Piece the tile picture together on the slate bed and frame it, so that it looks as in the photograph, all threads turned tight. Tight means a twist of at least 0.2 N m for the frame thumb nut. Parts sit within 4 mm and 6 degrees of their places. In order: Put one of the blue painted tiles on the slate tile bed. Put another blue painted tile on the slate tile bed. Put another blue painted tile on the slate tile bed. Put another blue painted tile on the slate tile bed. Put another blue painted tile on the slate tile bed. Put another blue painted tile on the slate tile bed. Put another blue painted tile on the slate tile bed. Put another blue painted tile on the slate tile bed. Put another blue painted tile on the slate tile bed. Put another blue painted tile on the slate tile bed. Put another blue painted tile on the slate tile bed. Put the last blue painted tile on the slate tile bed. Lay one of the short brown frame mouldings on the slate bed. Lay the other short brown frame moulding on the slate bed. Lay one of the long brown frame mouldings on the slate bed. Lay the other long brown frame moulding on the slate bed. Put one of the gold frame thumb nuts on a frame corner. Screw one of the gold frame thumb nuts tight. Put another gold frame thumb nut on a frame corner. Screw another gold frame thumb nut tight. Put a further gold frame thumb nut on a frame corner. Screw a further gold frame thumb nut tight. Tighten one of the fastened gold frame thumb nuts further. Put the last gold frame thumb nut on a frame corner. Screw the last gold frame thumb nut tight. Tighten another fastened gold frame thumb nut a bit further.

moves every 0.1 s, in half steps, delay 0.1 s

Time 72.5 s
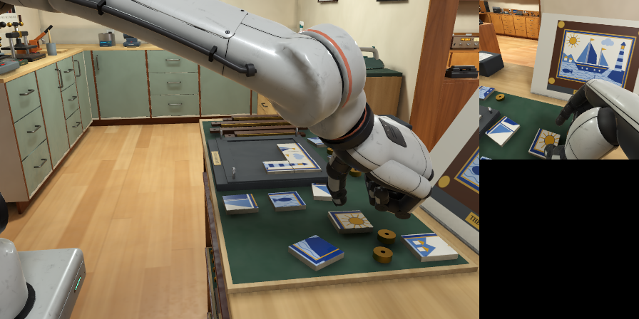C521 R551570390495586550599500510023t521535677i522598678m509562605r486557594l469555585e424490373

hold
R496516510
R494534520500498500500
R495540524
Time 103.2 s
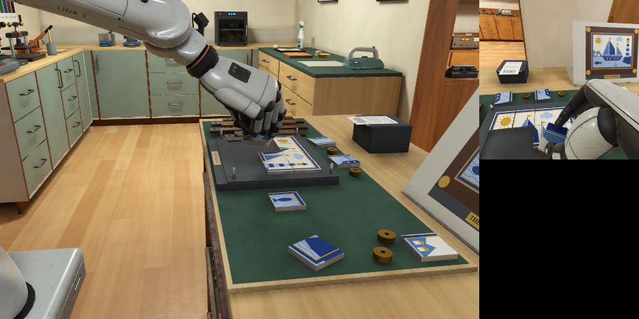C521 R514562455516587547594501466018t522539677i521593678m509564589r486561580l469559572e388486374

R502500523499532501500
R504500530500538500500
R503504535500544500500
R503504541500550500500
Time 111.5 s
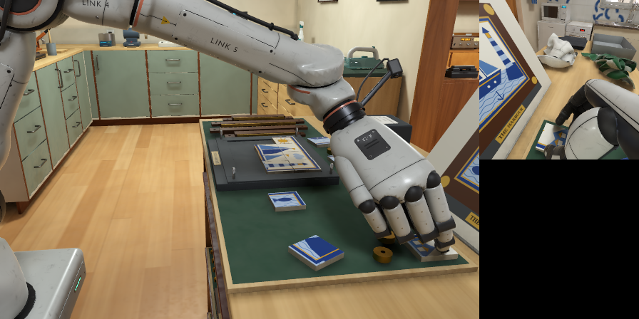C521 R574578378549587507514500401024t521535677i522598678m509562605r486557594l469555585e435495387

R503504500
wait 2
Rt500503500i500497500
Rt500505500i500495500
Rt500505500i500494500
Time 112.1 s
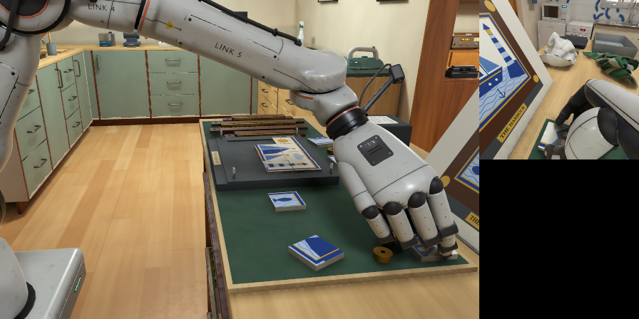C521 R575580378549587507514500401021t522537677i522596678m509562605r486557594l469555585e437496387

Rt500505500i500494500
Rt500501500i500498500
R497500500t500509498i501489497m500500498r500501498l501500499
Rt501519495i502480494m500499495r500500496l501501496
Rt502521494i503477493r500500496
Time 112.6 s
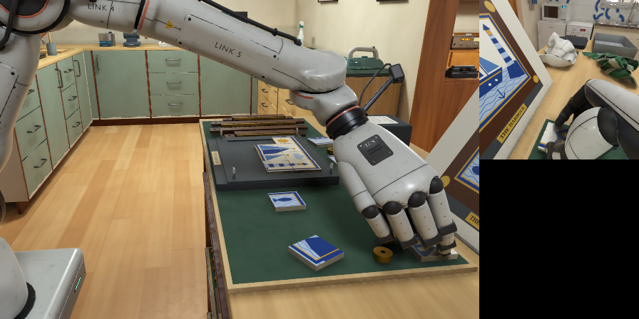C521 R575580378549587507514499401017t522539677i522594679m509562603r486557592l470556583e437496387

R497498500t501520494i502479493m500500495r500500496l501501496
R497492500t501518495i502480494m500500495r500500496l501501496
R499484499t501515496i502484495r500500496
R499468499t501510498i502491498m500500496r500501496l500501497
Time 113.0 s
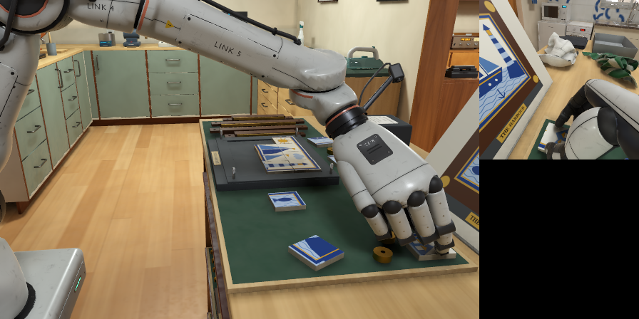C521 R574579378549587507514500401017t522539677i521593678m509561597r486557587l470557578e437495387

R499452499t500508498i501492498m500500496r500501496l500501497
R499440499m500500496r500501496l500501497
R499440499m500501496r499501496l500501497
R497462500r499501497
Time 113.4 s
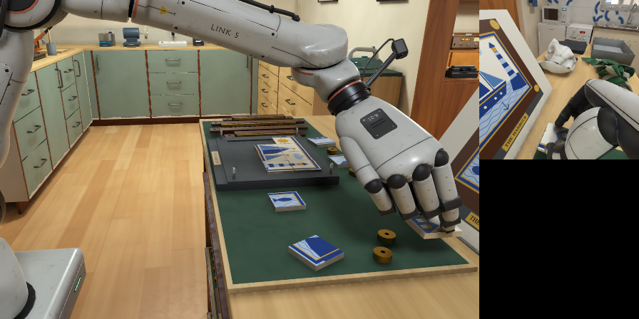C521 R575567378549587507514500401018t521538677i521593678m509562592r486558582l470558574e434494387

Rt500509498i501491498m500502498r499502498l500501498
R500498500t501511497i502490497m500502498
Rt501510498i502491498r500502499
Ri501491498r500502499
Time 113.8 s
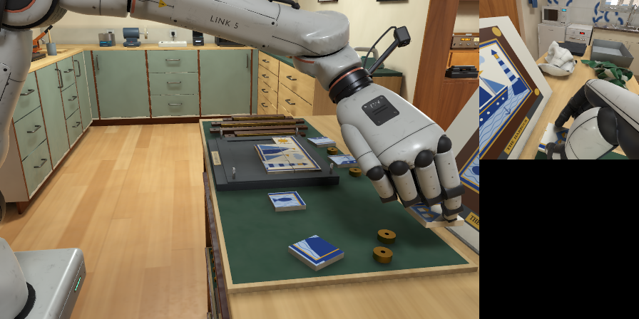C521 R575566378549587507514500401019t521538677i522593678m509564589r486560580l469559572e434494387

Rt501511497i501490497
R490496513i501489497
R477490539
R463486571
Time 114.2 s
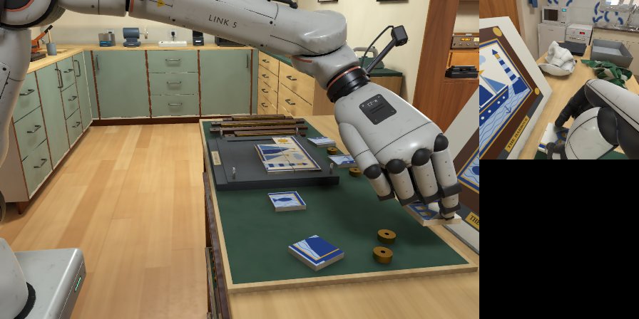C521 R573565382550587507514500401019t521538676i521593678m509564589r486561579l469559572e432493388

R448486596t501514497i502486497
R441486612501500501500t501517496i502483495
R438488617t502520495i503480494
R439492619t502522494i503478493
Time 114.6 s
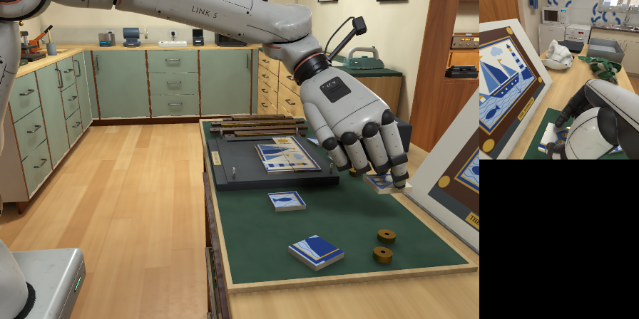C521 R563562401550586507514500401019t521538677i521593678m509564589r486561579l469559572e428492391

R439496619501500501500t502524494i504477493
R439498619t502526493i504475492
R438500617i504476492
R438500617t502524493i503477493
